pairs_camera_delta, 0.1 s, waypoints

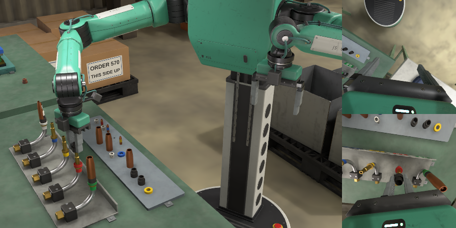R -296 101 1349, 0 88 47, 78 29 -56, 24. L 291 -26 1217, 1 88 47, 85 24 -46, 110. Base. Camera 884, -1 -88 -47

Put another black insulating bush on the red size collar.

R: position x=+0 y=+8 z=+4 rotation rx=+0.2 ry=-0.1 rz=+0.2 grip=-24 | L: position x=+1 y=+0 z=+0 rotation rx=-0.1 ry=+0.0 rz=+0.0 | base forward=+0 left=+0 turn_left=+0.0
